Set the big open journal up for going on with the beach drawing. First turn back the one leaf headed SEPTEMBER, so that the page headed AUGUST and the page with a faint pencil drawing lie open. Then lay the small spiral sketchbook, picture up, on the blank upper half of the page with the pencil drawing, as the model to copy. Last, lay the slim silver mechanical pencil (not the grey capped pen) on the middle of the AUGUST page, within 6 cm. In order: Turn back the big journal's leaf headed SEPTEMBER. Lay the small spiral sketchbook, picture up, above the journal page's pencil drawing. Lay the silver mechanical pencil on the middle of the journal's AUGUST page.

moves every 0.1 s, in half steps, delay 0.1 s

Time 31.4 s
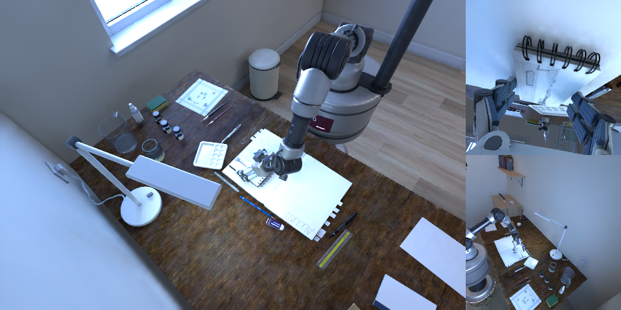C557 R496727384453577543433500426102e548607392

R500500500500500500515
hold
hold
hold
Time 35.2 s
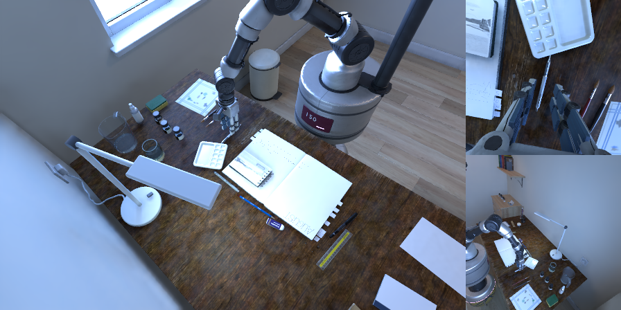C557 R475723432498600497425500566031e523591444

R498536496
R499526498
hold
R501504502
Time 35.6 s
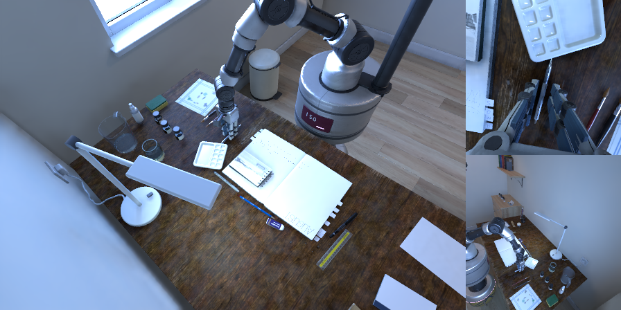C557 R475730431498600497425500566026e519597443

R500502500500500500497
hold
R500502500500500500486
hold
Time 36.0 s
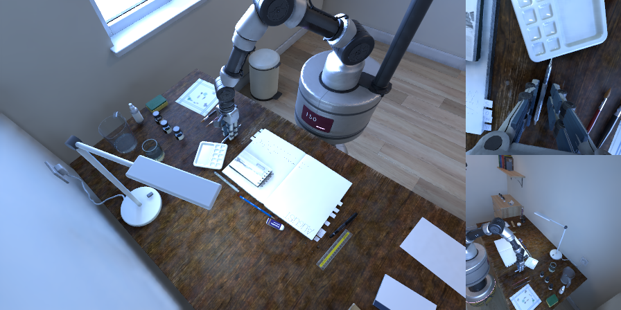C557 R475731431498600497425500566023e519597443

hold
hold
R500500500500500500488
hold
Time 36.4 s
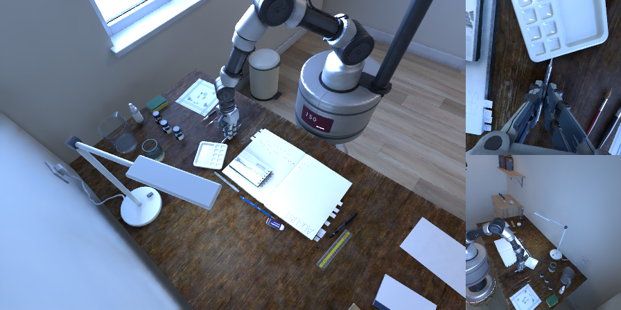C557 R475731431498600497425500566012e519597443

hold
hold
hold
hold
